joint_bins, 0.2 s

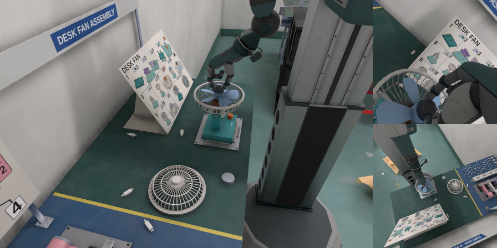R joints 98 60 134 -51 0, 21 -377 200, 0 -1 -100, -14 -99 1, 8, tips 8 30 124, 23 63 126, 6 43 70. Torso joints 939. Base. Camera 728 -350 608, -76 -16 -63, -17 98 -4

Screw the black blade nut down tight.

128 128 128 128 128 0 131 128 128 127 129 129 128 128 128 128 128 128 128
